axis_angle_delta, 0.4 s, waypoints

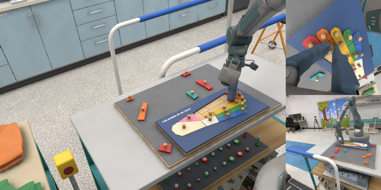R 452 -122 847, -15 19 -97, -61 75 24, 11. Base. Camera -133 571 1508, 73 -36 -58, -51 -85 -11

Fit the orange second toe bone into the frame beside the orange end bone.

position: -0.1 0.0 -0.1; rotation: 0.68 0.73 0.02 0.4; gripper: 1.7
base: 0.0 0.0 0.0
